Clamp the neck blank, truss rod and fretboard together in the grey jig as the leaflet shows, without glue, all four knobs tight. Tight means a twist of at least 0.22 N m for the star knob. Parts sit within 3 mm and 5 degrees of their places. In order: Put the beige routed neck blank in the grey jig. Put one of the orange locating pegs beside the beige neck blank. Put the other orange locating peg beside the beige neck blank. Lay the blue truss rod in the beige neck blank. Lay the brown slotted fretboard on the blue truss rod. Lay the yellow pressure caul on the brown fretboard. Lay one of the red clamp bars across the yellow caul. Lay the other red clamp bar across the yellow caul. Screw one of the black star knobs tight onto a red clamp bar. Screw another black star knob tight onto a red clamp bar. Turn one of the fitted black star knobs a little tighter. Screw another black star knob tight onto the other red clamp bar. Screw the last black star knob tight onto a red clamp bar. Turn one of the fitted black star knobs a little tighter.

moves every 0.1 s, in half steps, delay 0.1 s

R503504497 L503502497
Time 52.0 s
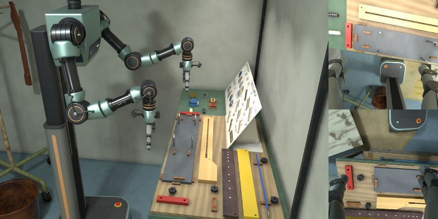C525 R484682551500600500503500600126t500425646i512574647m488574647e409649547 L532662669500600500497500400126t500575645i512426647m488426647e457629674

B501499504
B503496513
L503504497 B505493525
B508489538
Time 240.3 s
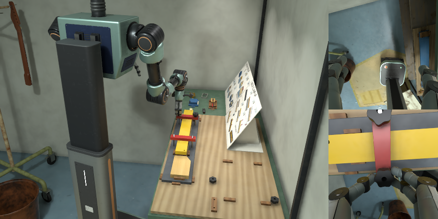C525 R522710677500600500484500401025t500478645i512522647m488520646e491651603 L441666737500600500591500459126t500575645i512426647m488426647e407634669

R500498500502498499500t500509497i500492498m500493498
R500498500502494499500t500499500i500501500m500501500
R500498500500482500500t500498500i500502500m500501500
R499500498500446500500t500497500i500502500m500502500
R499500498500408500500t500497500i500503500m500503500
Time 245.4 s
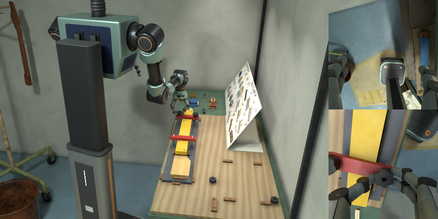C525 R523710677500600500400500508026t500478645i512522647m488521646e491651603 L441667737500600500591500459126t500575645i512426647m488426647e407634669

R496500495500618500500t500519492i500483494m500484494
R496500495500618500500t500520492i500482494
R496500495500616500500
R495500497500618500500
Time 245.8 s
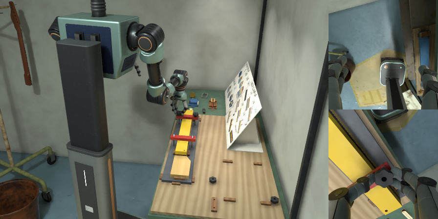C525 R523710676500600500441500581026t500478645i512522647m488520646e491651602 L441667737500600500591500459126t500575645i512426647m488426647e407634669

R495500497500616500500
R492500496500618500500t500518493i500484494m500486495
R493500498500618500500t500520492i500482494m500484495
R493500498500618500500
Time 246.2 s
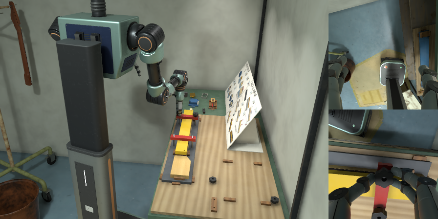C525 R523710676500600500522500598026t500478645i512522647m488520646e491651602 L442667737500600500591500459126t500575645i512426647m488426647e407634669

R492500499500616500500
R493500501500616500500
R493500501500616500500
R493500501500616500500
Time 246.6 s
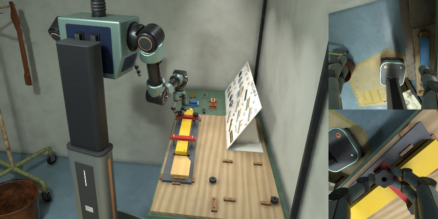C525 R522710676500600500587500549026t500478645i512522647m488521647e490651602 L441666737500600500591500459126t500575645i512426647m488426647e407634669

R494500502500618500500
R494500502500618500500
R495500504500618500500
R497500503502618499500
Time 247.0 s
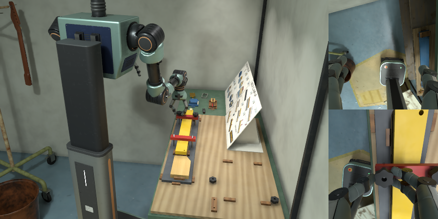C525 R522710676500600499594500466026t500478645i512522647m488521647e490651603 L441666737500600500591500459126t500575645i512426647m488426647e407634669

R497500503502616499500
R498500504502616499500
R500500503500618500500
R500500503500618500500
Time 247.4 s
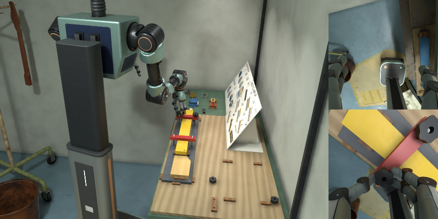C525 R522710677500600499537499407025t500478645i512522647m488520646e490651603 L441666737500600500591500459126t500575645i512426647m488426647e407634669

R501500502502610499500
R500500500502574499500
R500500500502532499500
Rt500518493i500483494m500486495
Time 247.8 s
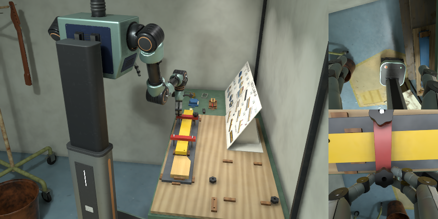C525 R522710677500600500484500401025t500478645i512522647m488520646e491651603 L441666737500600500591500459126t500575645i512426647m488426647e407634669

R497500500500500500500t500515495i500486496m500488496
Rt500513496i500488497m500490497
R498500501500498500500t500505499i500495499m500496499
Rt500499500i500501500m500501500
R499500498500494500500t500498500i500502500m500502500
